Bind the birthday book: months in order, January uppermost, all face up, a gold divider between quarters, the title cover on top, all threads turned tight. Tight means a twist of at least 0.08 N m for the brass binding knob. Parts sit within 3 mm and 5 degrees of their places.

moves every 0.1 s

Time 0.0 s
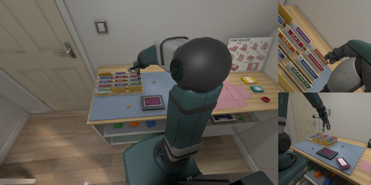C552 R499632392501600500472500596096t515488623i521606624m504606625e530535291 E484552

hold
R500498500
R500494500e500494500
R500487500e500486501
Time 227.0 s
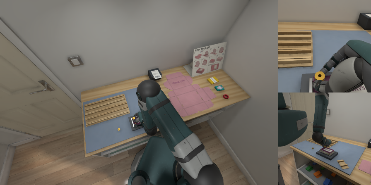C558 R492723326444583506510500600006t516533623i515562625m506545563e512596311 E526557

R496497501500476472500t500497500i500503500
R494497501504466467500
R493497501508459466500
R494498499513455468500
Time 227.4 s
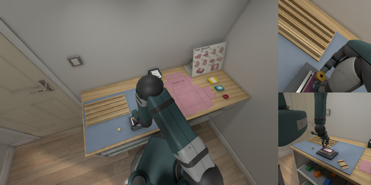C558 R492722327490599497456499590010t516530623i515565625m506545563e512583306 E526557

R495499497517454471500t499498501i500501500m500499511
R496500495522454475500t499498501m500499508
R497501494528456479500t499502501i500497501m500500510
R499503493533460483500
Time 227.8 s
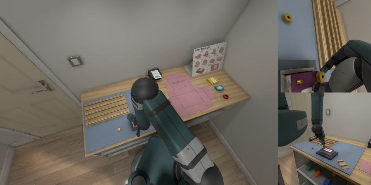C558 R491722326516591538409498542010t515529624i515565626m507544573e507583303 E526557

R500503493533467487500t500504500i500496500
R500502495522480492500i500497499m499500500
R500501498507494498500t501504499i501495498m500500499
R500499502489509504500t500503499i500496499
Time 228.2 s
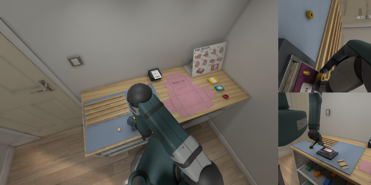C558 R491722325512578561402499520007t515532624i515563625m506544574e503593304 E526557

R500498505474523508500t500501500i500498500
R501497506468533514500t500503499i500497499
R502497506469540518500t501508498i501492498m500500498
R503499506473544522500t501509497i501490497m500500497
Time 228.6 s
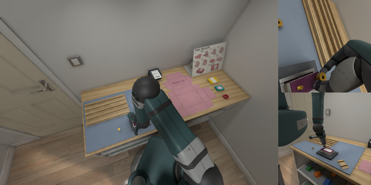C558 R491722326510599513426499567006t515533624i515563625m507544573e509582303 E526557

R505500505478546525500t501504499i501494499m500500497
R506501502483546529500t501505499i501493498m500500497
R507502500488545532500t501506499m500500497
R507503498493542537500t501507498i501492497m500500497
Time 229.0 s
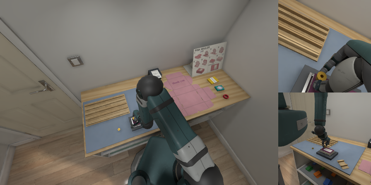C558 R492722326466594496486499599006t515533624i515563625m507544569e512585307 E526557

R508504497497537538500t501506498i501494498
R506503498500521524500t500502500i500498500m500500501
R502501499501505506500t500498500i500501500m500500502
R498499501500489487500t499496500i500503500
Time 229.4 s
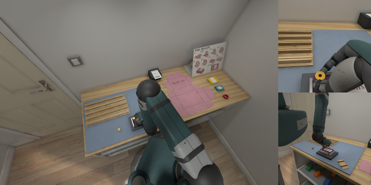C558 R492722326444582505510500599007t517533624i515565626m507544569e512596311 E526557

R496497502500476472500t499495500i500503500
R494497502504465466500
R494497501508458466500t499497500
R494498499513455468500t499498500m500500501
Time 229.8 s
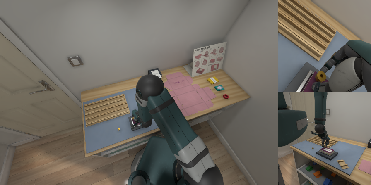C558 R492722327491600496456499590012t515528624i515567626m507544570e512583306 E526557

R495499497518454472500t500499500i500499500m500500502
R496500495523454476500m500499503
R497501494528456478500t500504501i500495500m499499504
R499503493532460482500t500503500i500496499m499500502
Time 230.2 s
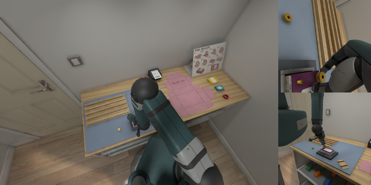C558 R491722326516591538409499541010t515529624i515565626m506543573e507583303 E526557

R500503493533467487500t500503500i500496500m500500502
R500502495523480492500t500502499i500496499
R500501498507494498500t500507498i501491498m500500498
R500499502489510504500t501512496i502487495m500500497
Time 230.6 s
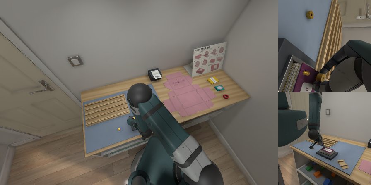C558 R491722325512578561402500520007t515532624i515562625m506543573e503593304 E526557

R500497505475523509500t501509498i502490497
R501497506468533514500t501510497i502489496m500500497
R502498506468540518500t501512497i502488497m500500497
R503499506473544522500t502513496i502486495m500500497
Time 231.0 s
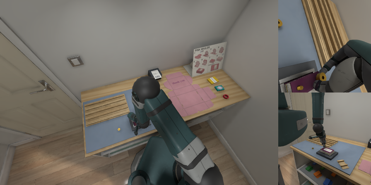C558 R491722326510599513426499567005t515533624i516562625m507544570e509582303 E526557

R505499504478546525500i502485495m500500497
R506501502483546528500m500500497
R508502501487545532500m500500497
R508503498493542537500
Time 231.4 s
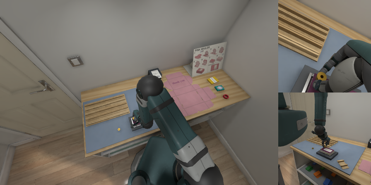C558 R492722326466594496487499599005t516533624i516562625m507544566e512585307 E526557

R508504497498537538500t501513496m500500497
R507503497500522525500
hold
R502500499501501502500i502486496m500501499
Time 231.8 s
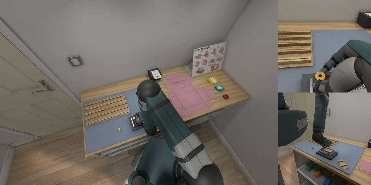C558 R492723326440580508514501599005t516533624i516561625m507544564e512596311 E526557

R501500499
hold
Rt500509497i501491497
R501500498500499499500t500503499i500497499
R501500498500497496500t500499500i500501500
R498499500500487484500t500497500i500503500
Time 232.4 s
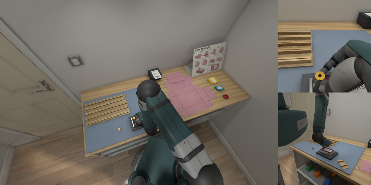C558 R492723326441581507513500599007t516532624i515563625m507545563e512596311 E526557

R496497501500475472500t500496500i500503500
R494496501504465466500
R493497500508458466500
R494498499513455469500
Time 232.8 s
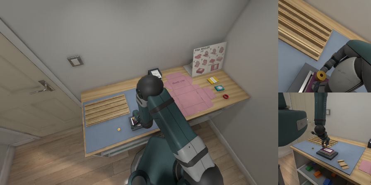C558 R492722326485599495464499593012t517529624i515566625m507545563e512583306 E526557

R495499497517454472500t500501500i501498500
R496500495522454476500
R497501494528456479500t499503501i500495500m499499511
R499503493532460483500t499500500i500498499
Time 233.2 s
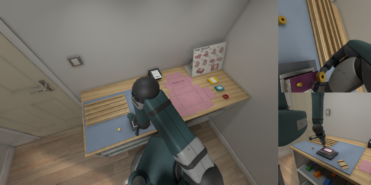C558 R491722326516594531413499548010t517530624i516565626m507544565e507584303 E526557

R500503493533467486500t499504499i500494498m500499508
R501502495523480492500t500508497i501489496m500501499
R501501498507494498500i501490497m500500497
R500499502489509504500t501510497i502487496m500500497
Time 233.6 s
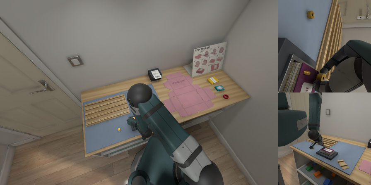C558 R491722325512577563402500518006t516533623i515563625m506544571e503593304 E526557

R500498505475523509500t500510497m500500497
R501497506468533514500t501511497i502487496m500500497
R502498506468541518500m500500497
R504499506472545522500m500500497
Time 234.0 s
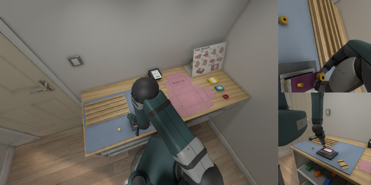C558 R491722326513597519420499560005t516533623i516562625m506544567e509582303 E526557

R506500504477546525500m500500497
R507501502483546529500
R508502500487546533500i502486496m500501498
R509504498492543537500
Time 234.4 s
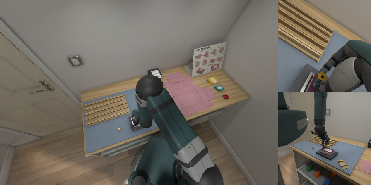C558 R491722326473596495478499598004t516534623i516562625m506544564e512585307 E526557

R510505497497537538500t500507498i501490497
R508503497499522525500t500502499i500497499m500499500
R504501498500505506500t499499500i500501500m500499501
R500499499500489486500t499498500i500502500
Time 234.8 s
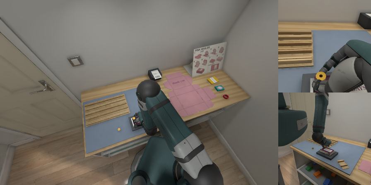C558 R492723326442581507512500599007t517532623i516563625m506544564e512596311 E526557

R498497501500476472500t499499500
R495496501503466466500
R494497500508459466500
R494498499513455469500
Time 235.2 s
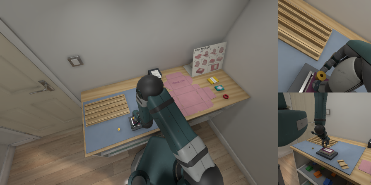C558 R492722326485599495464499593008t517531623i516565625m506544565e512583306 E526557

R495499497517454472500t500501500i500498499
R496500495523454475500i500497499
R497502494528456479500t498501501i499500500m500500510
R499503493532460482500t499501500i500497499m500500509
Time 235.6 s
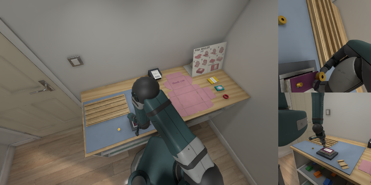C558 R491722326515594531413499548007t516532623i516565625m506543566e507584303 E526557

R500503493533467486500t500506498i501492498m500500505
R500502495523480493500t501513496i502485496m500500497
R501501498507494498500m500500497
R500499502489509504500t500509497i501489497m500500497
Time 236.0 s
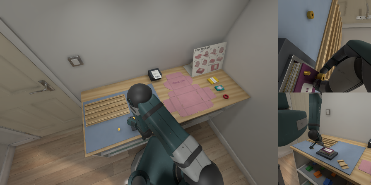C558 R491722325512577563402500518004t516534623i516563625m507543570e503593304 E526557

R500497505474523509500t500504499i501494498m500500497
R501497507468533514500t500502500i501496499
R502498506469540518500m500500497
R503499505473544522500t501503499m500500497
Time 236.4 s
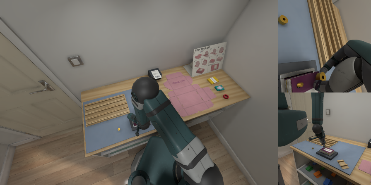C558 R491722326513597519421498561005t515533624i516563625m507543567e509582303 E526557

R505499504478546525500t501505499i500494499
R506500502483546528500t501506498i500492498m500501498
R507502501487545532500t501508498i501490497
R508504498493542537500t501509498i501489497m500501499
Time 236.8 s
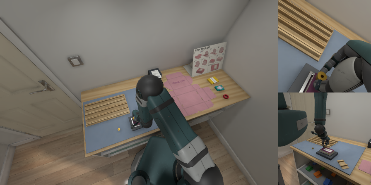C558 R492722326473596495479500598005t515534623i515563625m507544564e512585307 E526557

R508504497498537538500t501510497i502487496m500501499
R506503497500522525500t501512496i502486495
R503502498501507509500
hold
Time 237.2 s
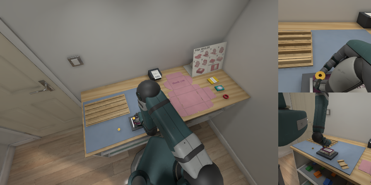C558 R492723326440580508514501599005t516534624i515563625m507545563e512597311 E526557

Ri502486496
hold
Rt500509497i502490497
Rt500503499i501497499
R501500499500497496500t500499500i500501500
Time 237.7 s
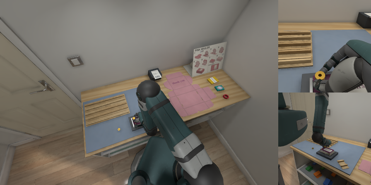C558 R492723326440580508513500599006t517534624i516563625m507545563e512597311 E526557

R498498501500487484500t500498500i500503500
R496497502500476472500
R494496501504466466500
R493497500508458466500i499500500
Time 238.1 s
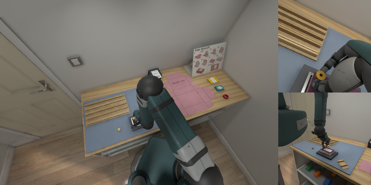C558 R492722326478597495472498596009t517532623i516566625m507545563e512585307 E526557

R494499499513455468500t498499500i499498500
R495499497517454472500t499500500i500496499
R495500495522455476500
R497502494527456479500t499498501i501500500m499499511
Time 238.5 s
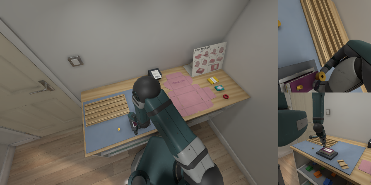C558 R491722326514596524417499556008t516532624i515565625m507545563e509582303 E526557

R499503493533460482500t499502500i501497500
R500503492534466487500t500507498i502491498m500499507
R500503495523480492500t501513496i502485496m500500498
R501501499507495498500m500500497
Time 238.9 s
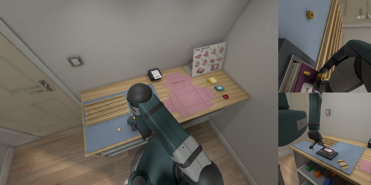C558 R491722325512576563402500518005t516534623i516562625m506544570e503593303 E526557

R500499502489510504500t501510497i501490497m500500497
R500498505475522509500t500505499i500495499m500500497
R500498506469533514500t500503499i500496499
R502498507468541518500t500504499i500495499m500500497
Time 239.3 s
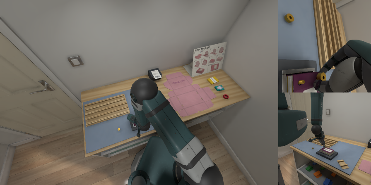C558 R491722326514596526416498554005t515533623i516563625m506544567e507584303 E526557

R503499506472544522500t501506499i501493498m500500497
R505500504478546525500t501504499i500495498m500500497
R506501502483546528500t501505499i501493498m500501498
R508502501488545532500t501507498i501492498m500501498
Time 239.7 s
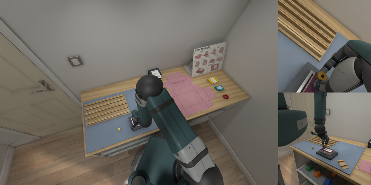C558 R491722326479598494470499596005t515534624i516563625m506544564e512583306 E526557

R508503498493542537500t501508497i501490497
R508504497498536538500t501507498i501492498
R506503498500521525500t500502499i500497499m500500501
R503501499500505506500t499498500i500501500
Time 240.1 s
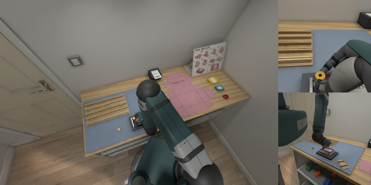C558 R492723326441580507513501599006t517534623i516564625m506545563e512596311 E526557

R499499501500489486500t499497500i500502500
R496497502501476472500i500502500
R494496501504465466500
R494497500508458466500i500499500
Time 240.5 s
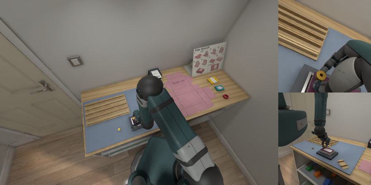C558 R492722326478597495472499596009t516531623i516566625m506545564e512585307 E526557

R494498499513455469500t499497501m500499501
R495499497517454472500t499498501i500501500m500499510
R496500495523454476500t499497501i499500500m500499507
R497501494528456479500t500502500i500501500m500500508
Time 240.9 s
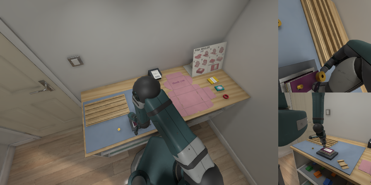C558 R492722326514596524417498555011t515529624i515567625m506543571e509582303 E526557

R499503493532460482500t500504499i500496499
R500503493533467486500t500503500i500496500
R500502495523480493500
R500501498507494498500i500501500
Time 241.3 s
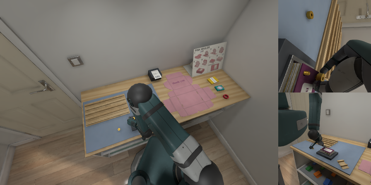C558 R491722325511576564402500518008t515532624i515564625m506543574e503593304 E526557

R500499503488509504500t500505498i501496498m500500499
R500498506474523509500t501510497i502491497m500500497
R501497506469533514500t501512496i501489497
R502497506469540518500t502512496i501489497m500500497
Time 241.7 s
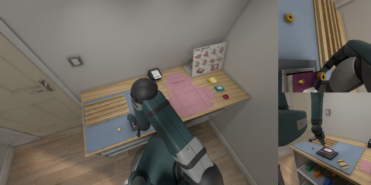C558 R492722326514596526416498554005t515534623i516564624m506543571e507584303 E526557

R503499506473544522500i501488497m500500497
R505500505478546525500i502487496m500500497
R506500502483546528500m500500497
R508502500487545532500t500511497m500500497
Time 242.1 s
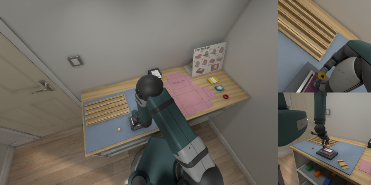C558 R492722326480598495470499595004t516534623i516563624m507544568e512583306 E526557

R508504498493542537500
R508504497498537538500m500500497
R507503497500522525500
hold
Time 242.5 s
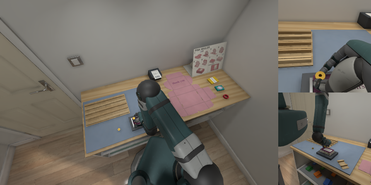C558 R492723326440580507513501599004t517535623i516563624m507544565e512596311 E526557

Rm500501498
R501501499500500500500
hold
hold
hold
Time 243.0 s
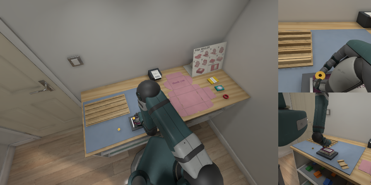C558 R492723326440580508514501599005t517535624i516563624m507545563e512597311 E526557

hold
hold
hold
Rt499506498i501493498
R501500499501497497500t500501500i500499500
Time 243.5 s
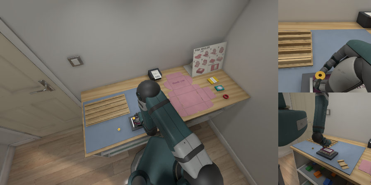C558 R492723326440580507513501599005t517534624i516563624m507545563e512597311 E526557

R498499501500487484500t500498500i500502500
R496497502500475472500t500498500i500502500
R494497501504465466500
R494497500508458466500
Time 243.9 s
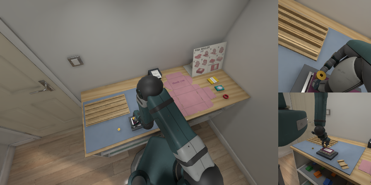C558 R492722326478597495472499596008t518533624i516566625m507545563e512586307 E526557

R494498499513455469500
R495499497517454472500t497495501i499500501m500499508
R496500495523454475500t498496501
R497502493528456479500t498501501i499497501m499499510
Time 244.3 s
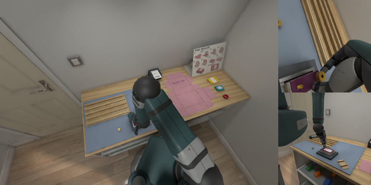C558 R492722326514596524417499555011t515529624i515567626m507543570e509582303 E526557

R499503493532460483500t500501500i500499500
R500504493533467487500t500506499i501494499m500500503
R501503495523480492500t501509497i502490497m500501498
R500501498507494498500m500500497
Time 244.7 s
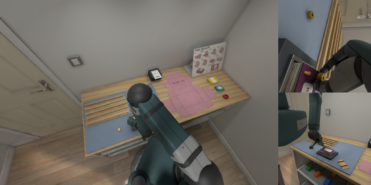C558 R492723325512576563402500518005t515534624i516564625m506544572e503593304 E526557

R500499502489510504500t501511496i502488496m500500497
R500497505475523509500t501506498i501494498m500500497
R500497506469533514500t501504499i500495499m500500497
R502498507468541518500t502505499i500494498m500500497
